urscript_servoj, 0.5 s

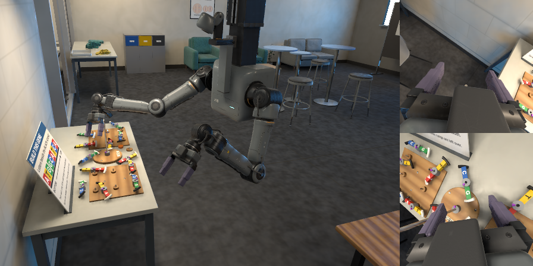R joints 53 11 51 52 -6 -100 -58, 651 -495 127, 34 41 -85, 43 -87 -25, 94. L joints 14 12 2 123 -11 -90 26, 573 313 249, 73 18 -65, 24 -97 0, 94. Torso joints 407. Base. Camera 1034 1157 854, -52 -75 -40, -83 55 4
servoj([0.9336, 0.1967, 0.8842, 0.9120, -0.1114, -1.7381, -1.0107]) # right
rq_move(0) # right
servoj([0.2474, 0.2050, 0.0284, 2.1467, -0.1974, -1.5623, 0.4490]) # left
rq_move(0) # left
set_torso([0.407])
set_base([0.000, 0.000, 0.0000])

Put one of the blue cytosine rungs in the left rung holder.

servoj([0.9152, 0.2122, 0.8832, 0.7600, -0.1176, -1.5808, -1.0224]) # right
rq_move(135) # right
servoj([0.2468, 0.2058, 0.0273, 2.1462, -0.1972, -1.5610, 0.4502]) # left
